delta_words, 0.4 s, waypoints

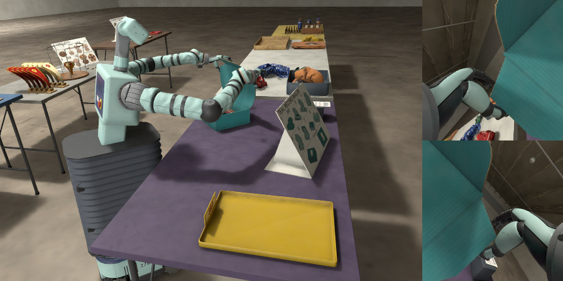R 218 469 1634, 41 77 50, 48 -64 60, 57, tips 12 4 105, 18 74 106, 3 74 105. L 62 468 1970, 64 77 -1, -77 64 1, 57, tips 13 -5 104, 18 -74 105, 4 -74 105. Base. Camera 698, -3 43 90, 100 6 0

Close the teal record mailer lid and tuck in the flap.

R left 14 down 2 near 8 cw 6 close 1t501500500i500500500m500500500 L left 14 down 2 near 4 ccw 6 open 1t500500500i500500500m500499500 B500500500
